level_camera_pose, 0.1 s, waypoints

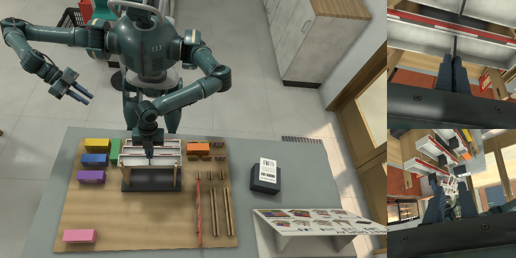R -341 761 606, 76 62 -21, 27 0 96, 22. L -95 860 428, 1 96 -27, 100 0 3, 3. Base. Camera 1086, 7 84 54, 100 -9 0
R415690402576562479527500596022 L476715357501596473600500503003 B500500500

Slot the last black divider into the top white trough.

R415690402576562478527501596022 L476719357501597474600500504000
